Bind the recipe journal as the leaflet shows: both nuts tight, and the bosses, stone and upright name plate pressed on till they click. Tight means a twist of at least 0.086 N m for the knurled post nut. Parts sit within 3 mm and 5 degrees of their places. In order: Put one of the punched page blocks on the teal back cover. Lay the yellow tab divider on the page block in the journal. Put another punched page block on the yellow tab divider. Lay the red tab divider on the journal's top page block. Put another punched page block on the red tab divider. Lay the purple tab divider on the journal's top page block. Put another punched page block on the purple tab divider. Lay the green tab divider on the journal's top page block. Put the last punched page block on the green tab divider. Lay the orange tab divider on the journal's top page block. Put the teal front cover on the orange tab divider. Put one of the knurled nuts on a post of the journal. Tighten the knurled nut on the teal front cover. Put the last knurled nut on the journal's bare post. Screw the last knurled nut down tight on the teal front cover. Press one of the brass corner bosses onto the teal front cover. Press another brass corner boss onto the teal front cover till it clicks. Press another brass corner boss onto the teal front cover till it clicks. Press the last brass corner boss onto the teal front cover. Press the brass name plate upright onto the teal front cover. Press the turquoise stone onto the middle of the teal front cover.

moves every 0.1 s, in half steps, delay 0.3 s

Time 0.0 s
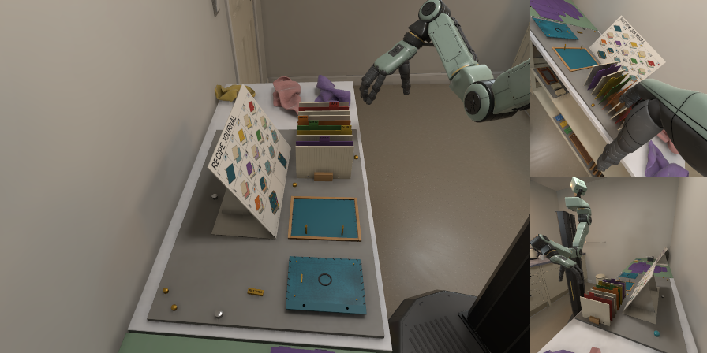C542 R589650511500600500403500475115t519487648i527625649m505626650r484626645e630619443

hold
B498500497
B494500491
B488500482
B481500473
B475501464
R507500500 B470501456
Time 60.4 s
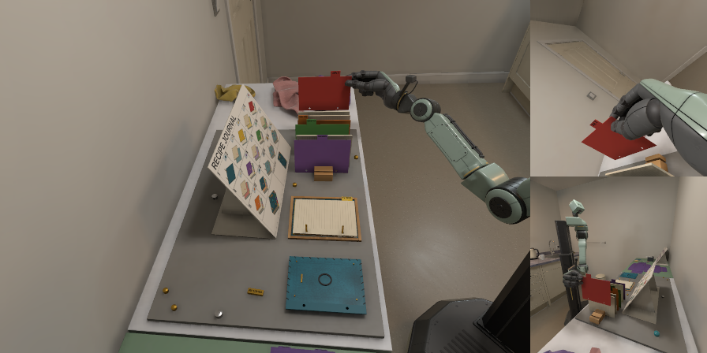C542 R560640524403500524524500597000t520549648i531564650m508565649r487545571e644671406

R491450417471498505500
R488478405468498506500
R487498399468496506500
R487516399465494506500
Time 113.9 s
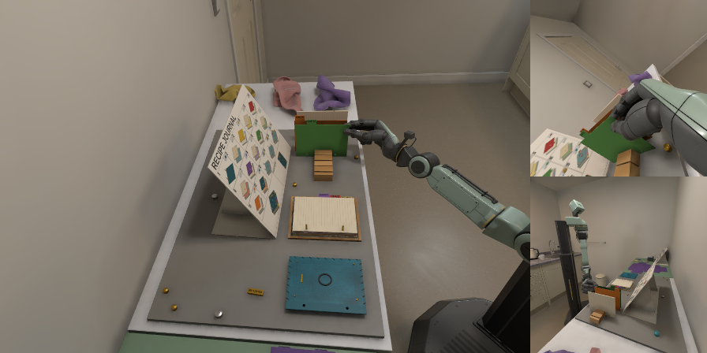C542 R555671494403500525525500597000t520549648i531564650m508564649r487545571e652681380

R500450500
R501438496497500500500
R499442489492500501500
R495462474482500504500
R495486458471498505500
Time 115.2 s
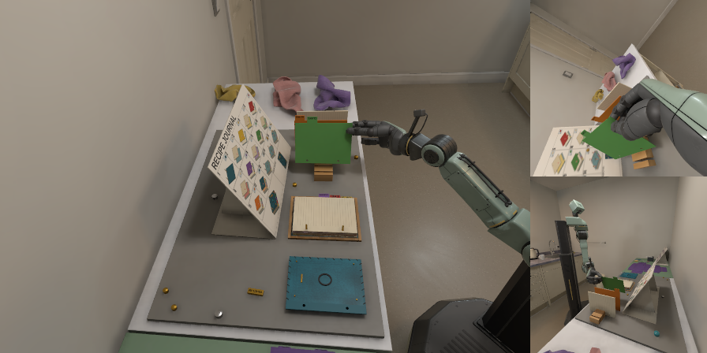C542 R554660477403504523522542588000t520549648i531564650m508564649r487545571e654682374

R492520441464496505500
R494524440464496505500
R492526438464496508500
R492528438464496508500
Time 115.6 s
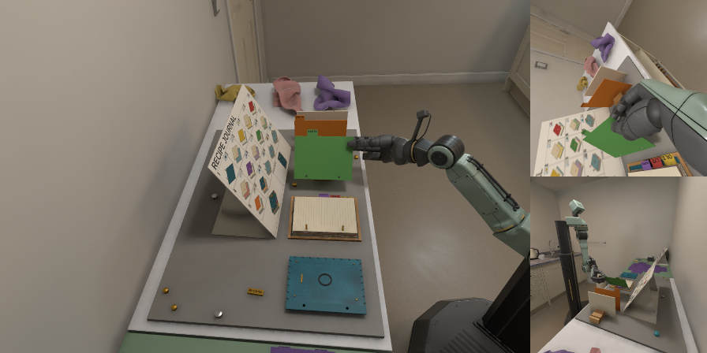C542 R553664464402505520519565573000t520549648i531564649m508564649r487545571e656682371

R492532441465496506500
R495534448469496504500
R496528459475496503500
R496520472482498504500
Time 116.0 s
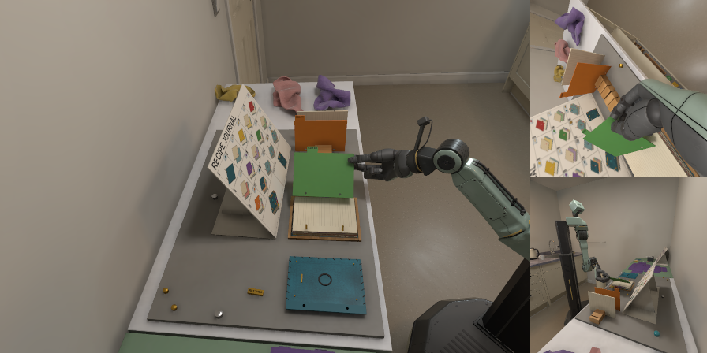C542 R552670450402506518514584552000t520549648i531564649m508565649r487545571e658683368

R498512486
hold
R500500500500498500500
hold
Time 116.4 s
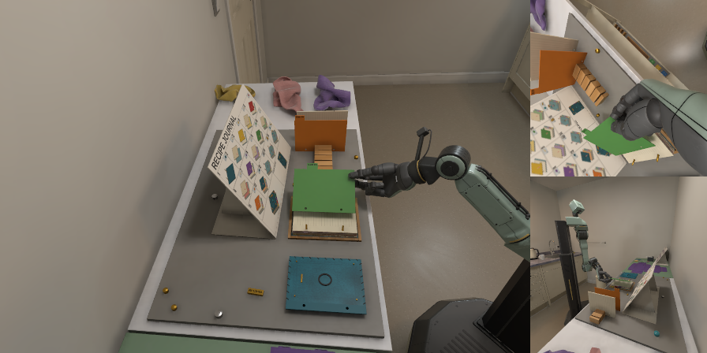C542 R551676441401506515511593535000t520549648i531564649m508565649r487545571e661683366

hold
R499506492492500501500
R499514482483500502500
R498518476479498504500
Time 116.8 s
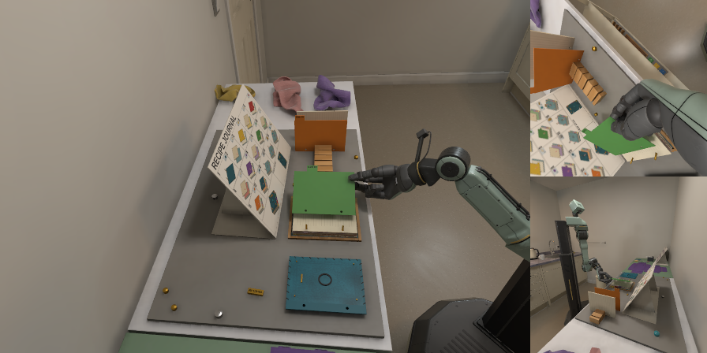C542 R551677440401506514510593535000t520549648i531564649m508565649r487545571e661683365

R500520474478498506500
R500518477481500505500
R500512480486500502500
R499508482492498501500
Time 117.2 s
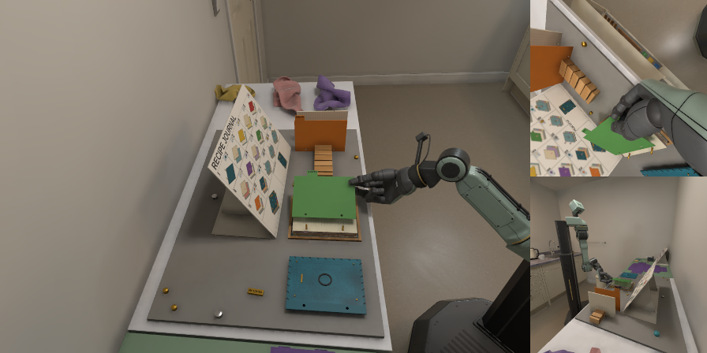C542 R550679437401505513509597525000t520549648i531564649m508565649r487545571e661683365

R499506484494498501500
R499508489500500500500
R499508494506500499500
R501506496511500499500
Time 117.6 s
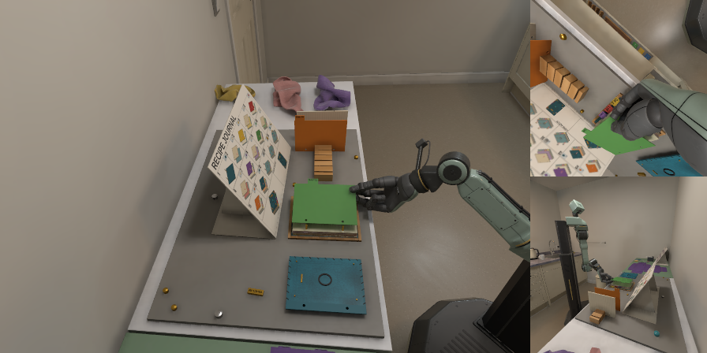C542 R550682432401505513506599514000t520549648i531564649m508565649r487545571e663683363

R500502497516500499500
R500500497516500499500
R500500497512500497500
R500500497507500498500
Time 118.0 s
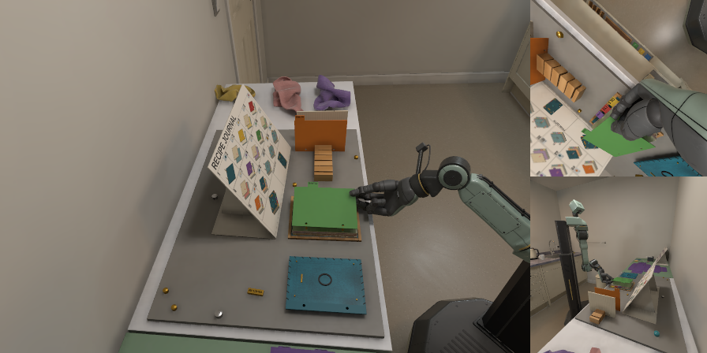C542 R550684431401505513507598517000t520549648i531564649m508565649r487545571e665683362

R500500500
hold
hold
Rt500499500i499501500m500501501r500503509
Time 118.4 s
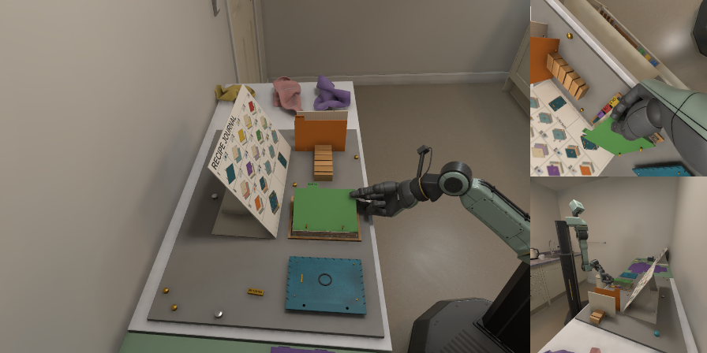C542 R550684430401505513508596526000t520549648i531564649m508564649r487545571e666683360

Rt500501500i499500500r500504507
Rr500504504
Rr500502499
hold
hold
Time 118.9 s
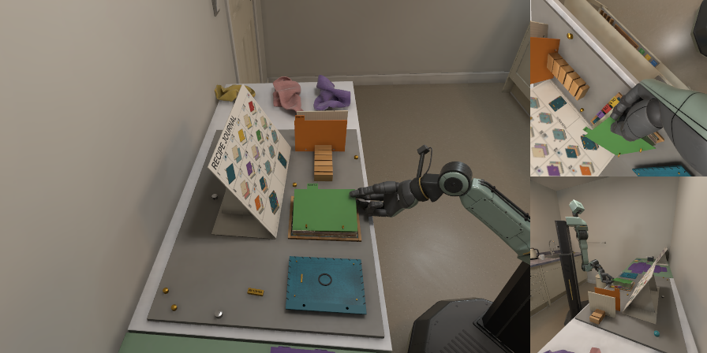C542 R550684430401505513508596526000t519547649i531565650m508565649r487548578e666683360

R531502496t500501500i500499500
R558504494t500500499i500499500
R550500493499500492500t500499500i500501500
R526494495499500484500t500496500i500503500m500502500r500500501
R507496500500500487500t500494500i500506500m500506500r500500502
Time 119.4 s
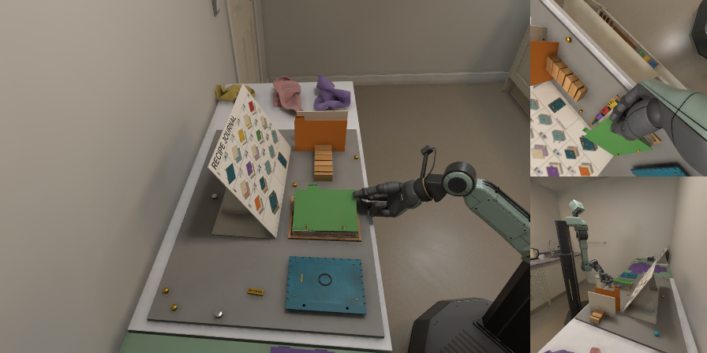C542 R554684430401505513508596526000t519548649i531565650m508566650r487549576e668683359

R499500502t500495500m500505500r500499503
hold
Rm500501500
hold
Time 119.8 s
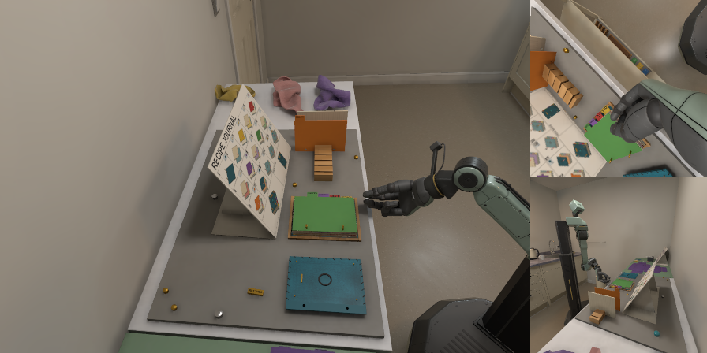C542 R560684429402513513516595525006t519543648i531569650m508569650r487549578e670683357

hold
R507494518508500499500
R515486537517500498500
R514484554524500498500
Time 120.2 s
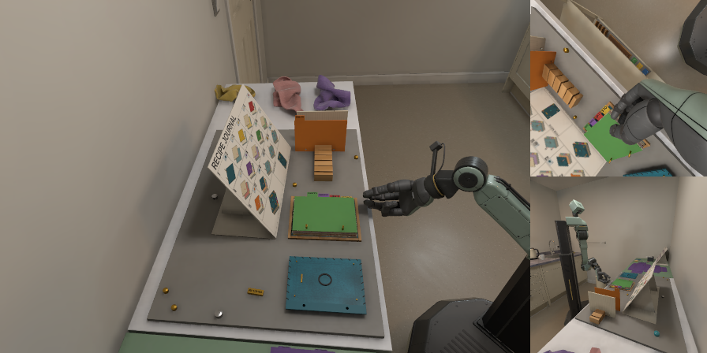C542 R560684429402513513516595525010t519542649i531571650m508571650r487548579e670683357

R509486567530502498500
R507490576534502496500
R506490578534502496500
R506490578534502496500
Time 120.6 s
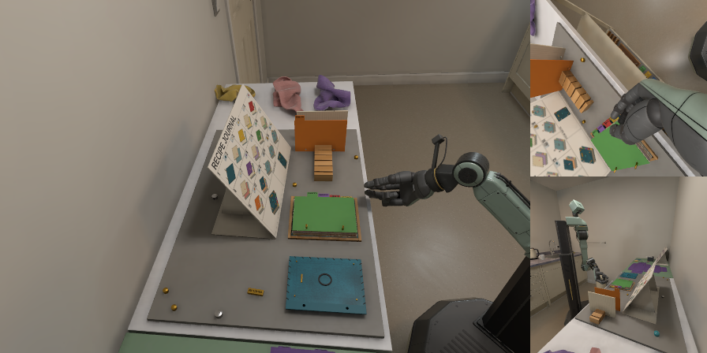C542 R562681438402512515517591539010t519542649i531571650m508571650r487548579e669683358

R506490578535502497500
R506490578535502497500
R506490578535502497500
R506490578535502497500
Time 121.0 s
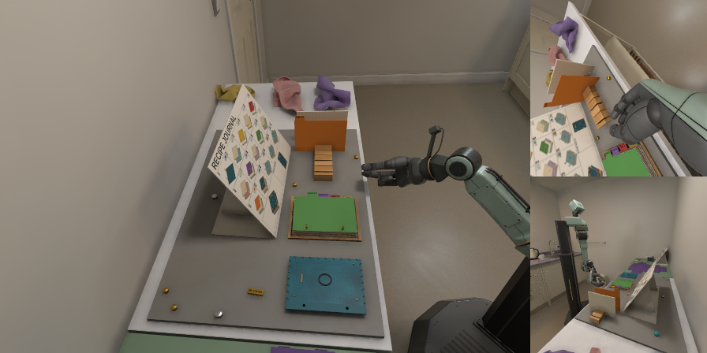C542 R564679456402511518520577561010t519542649i531571650m508571650r487548579e665683362

R506490578535504497500
R507490576535504497500
R509490577535502497500
R509490577534502496500
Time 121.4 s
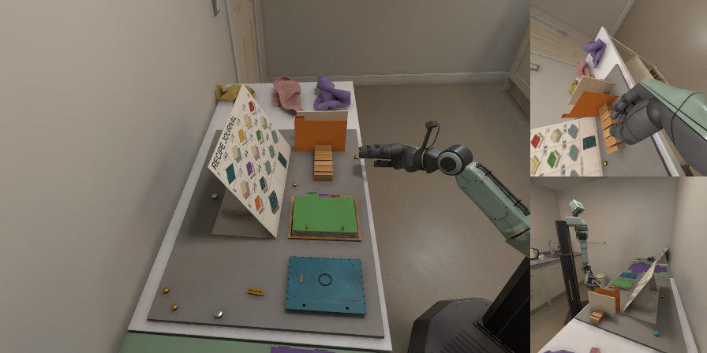C542 R565677473402508520521558579010t519542649i531571650m508571650r487548579e661683367

R507490576534502496500
R507492573534502496500
R508492572532502497500
R507490563527502498500
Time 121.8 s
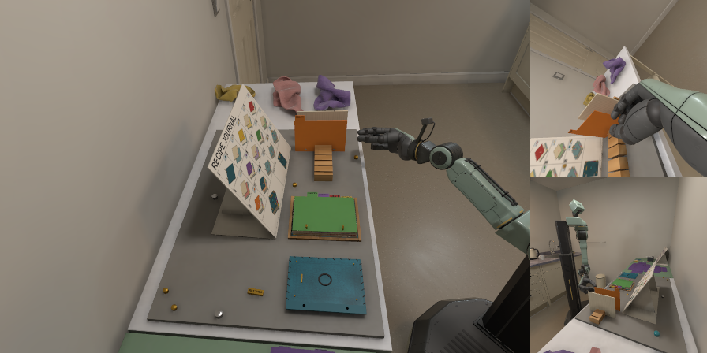C542 R566674490403505523523534591010t519542649i531571650m508571650r487548579e658682374

R505492552521502499500
R505494546520502497500
R501496541517502498500
R499496534514502498500
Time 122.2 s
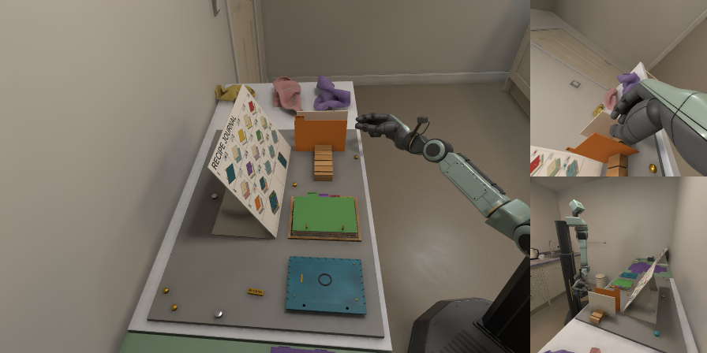C542 R567672505403502524524513596010t519542649i531571650m508571650r487548579e654680384

R499498522508502499500
hold
hold
R500500500
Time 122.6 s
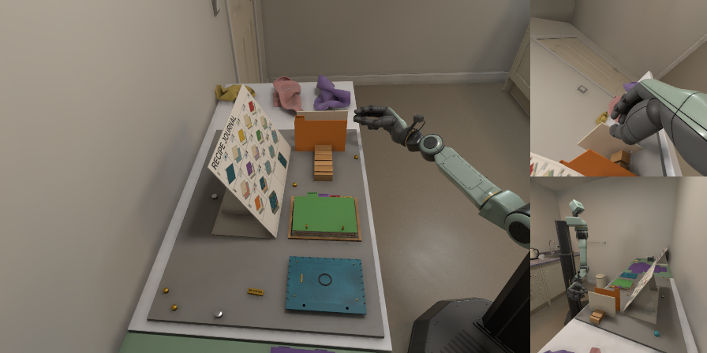C542 R567671513403501525525500597010t519542649i531571650m508571650r487548579e651678391

hold
hold
R487500500
R474500500
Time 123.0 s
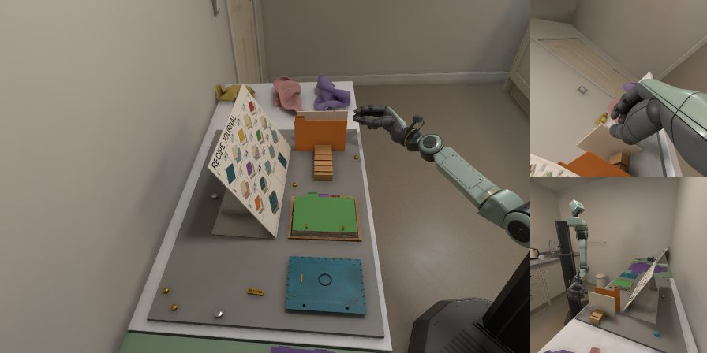C542 R567671514403501525525500597010t519542649i531571650m508571650r487548579e651678392

R470500502
R473500502
R478500503
R480500503
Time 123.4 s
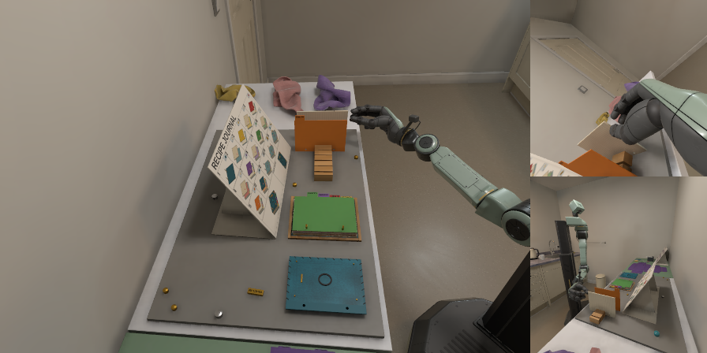C542 R564671514403501525525500597010t519542649i531571650m508571650r487548579e650677393

R487498500
R496500499
hold
hold
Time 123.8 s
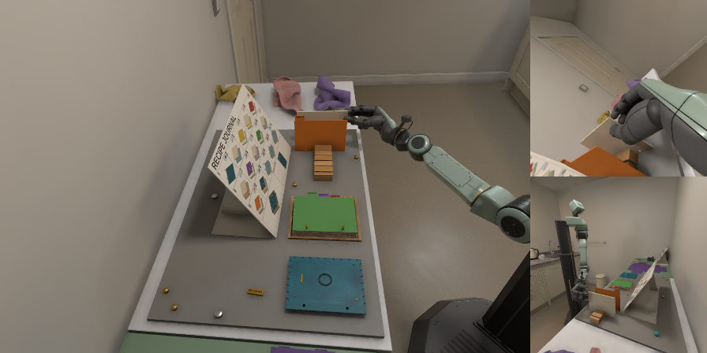C542 R559671515403500525525500597010t519542649i531571650m508571650r487548579e647676395

hold
Rt500501500i500499500m500499500
Rt500504500i500495500m500496500
Rt500505500m500495500
Ri500494500m500495500
Rt500504500i500494500m500495500
Rt500502499i500498499m500499499
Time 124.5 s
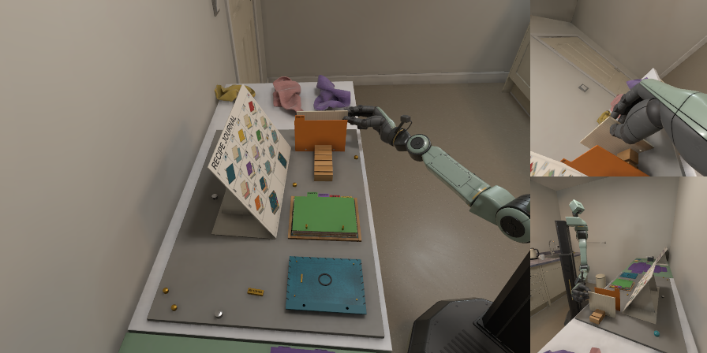C542 R559671514403501525525500597006t519544649i531568650m508569650r487548579e647676395

Rt501514495i498494497m500495497r500501498
Rt503525490i497490495m499491494r500500496
Rt504529487i497487494m499488493
Rt504527488r500500497
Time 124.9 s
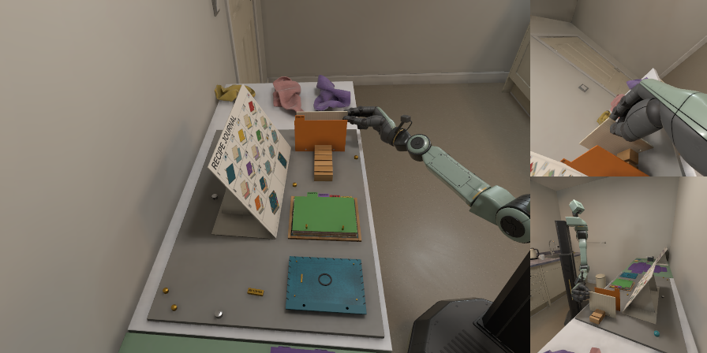C542 R559671514403501525525500597001t519545649i531564650m508566650r487548579e647676395

Ri497486494m499487494r500500497
Rt503526489r500500497
Rr500501497
Rr500497497
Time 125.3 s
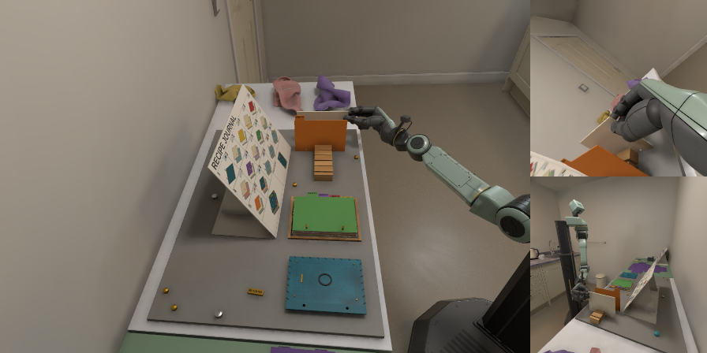C542 R559671514403501525525500597000t520548648i531565650m509565649r487548575e647676395

hold
hold
hold
hold
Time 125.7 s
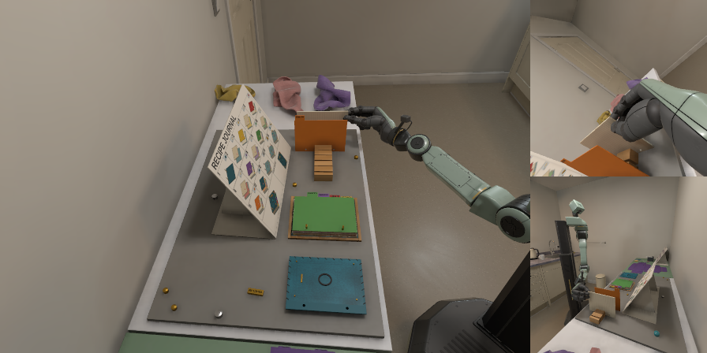C542 R559671514403501525525500597000t519548648i530565650m509565649r487547571e647676395

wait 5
R500476500
R500452500
R502436501
R502430501
R501414508499498502500
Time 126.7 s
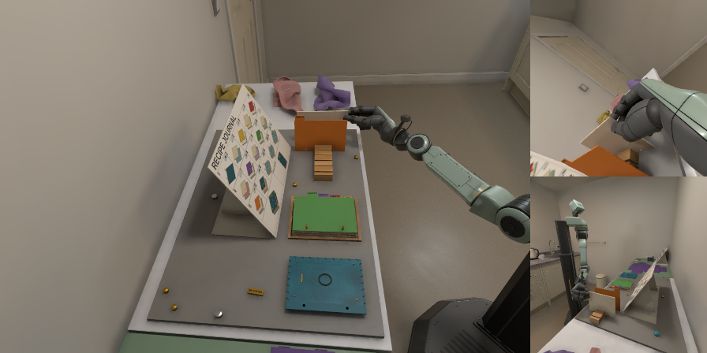C542 R559669514403501525525500597000t519548648i530565650m509565649r487546570e647676395

R502400514498498503500
R500392513492498504500
R501394506486498505500
R500398490481498505500
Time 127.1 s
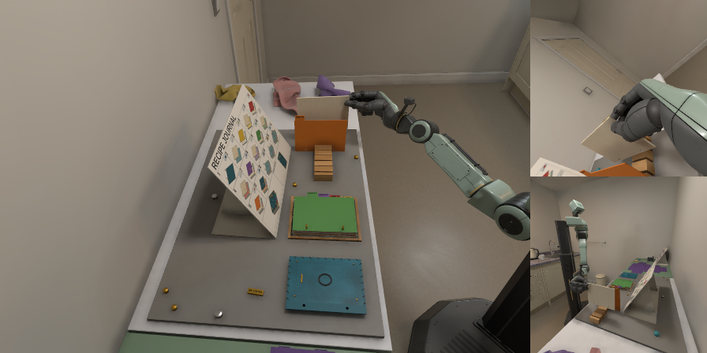C542 R559654515403501525525501597000t519548648i530565650m509565649r487545570e646675397

R498410473475496506500
R494440452468496508500
R493476434465496509500
R490506421464494508500
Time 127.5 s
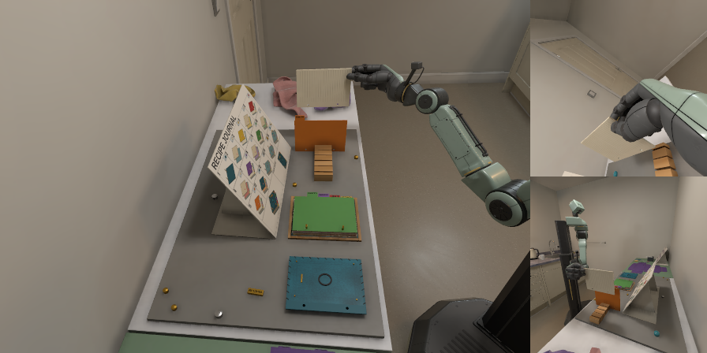C542 R559631516403500523523512597000t519548648i530565650m509565649r487545570e643671405

R488528415465494506500
R487546412465496506500
R487556412465496506500
R489564413465494506500
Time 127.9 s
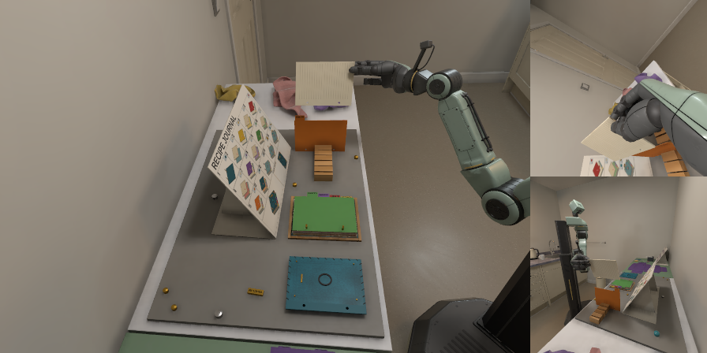C542 R558623503402500521520537591000t519548648i530565650m509565649r487545570e641671404

R488568415468494506500
R489570416469494504500
R488574417469494504500
R488576420469496504500
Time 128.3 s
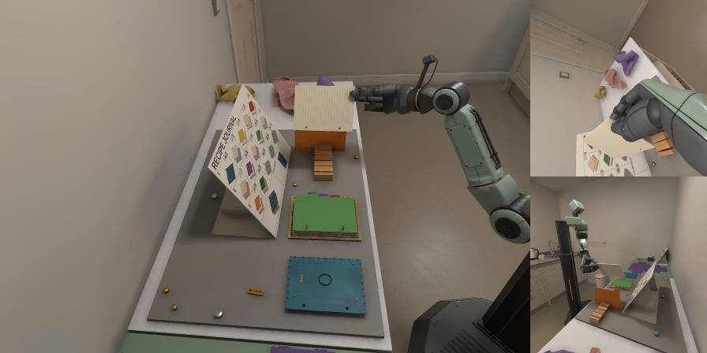C542 R556635484402501520516561578000t519548648i530565650m509565649r487545570e643676393

R490576421471496505500
R491578423471496505500
R490578424471496505500
R491574427474496505500
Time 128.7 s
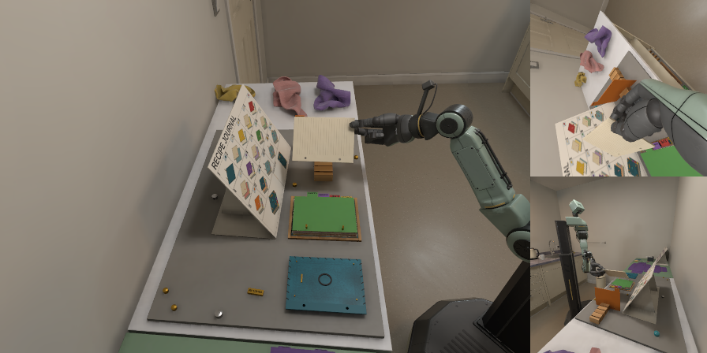C542 R554651466402502517512578561000t519548648i530564650m509565649r487545570e649680381

R493570434478496503500
R495556448480496503500
R497538465486498502500
R499520482
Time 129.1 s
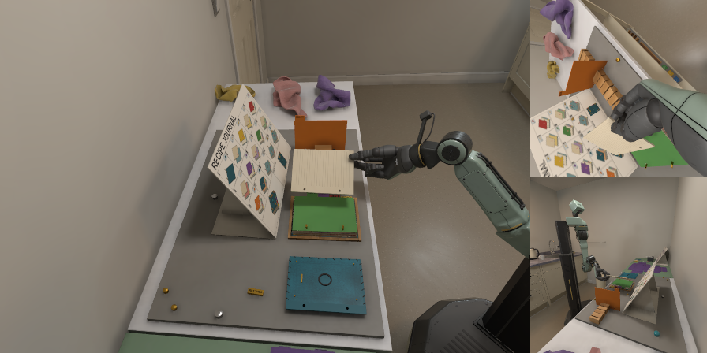C542 R552667449401501515508590543000t519548648i530564650m509565649r487545570e657683369

R499506494
hold
hold
R502506491490498503500
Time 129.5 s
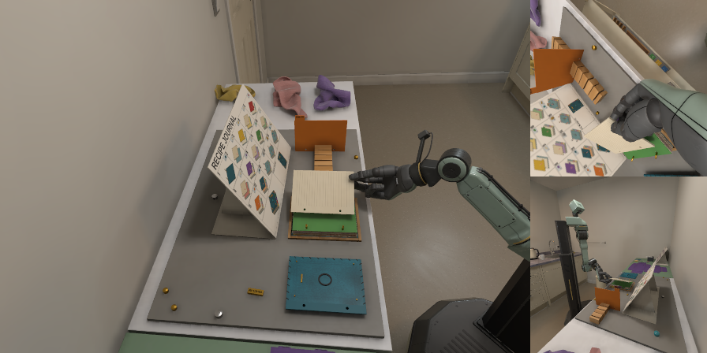C542 R551676440401502514506594534000t519547648i530564650m509565649r487545570e662683364

R502514481482498504500
R503518477479498504500
R501518476479496504500
R500516477483498502500
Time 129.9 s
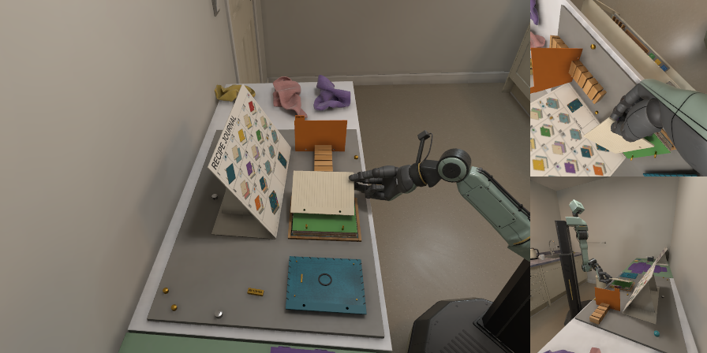C542 R551677440401502513506595531000t519547648i530564650m509565649r487545570e662683364

R500512480486498502500
R501506483492498501500
R498504486
R499504489
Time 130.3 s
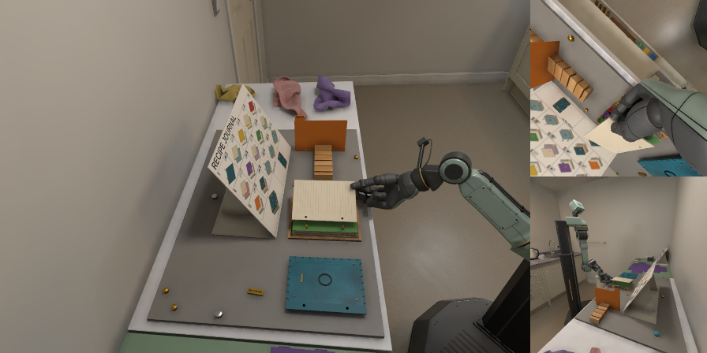C542 R551681434401501512503598517000t519547648i530564650m509565649r487545570e664683363

R500506493504500501500
R499506494510500500500
R498504496511500499500
R500502497512500497500
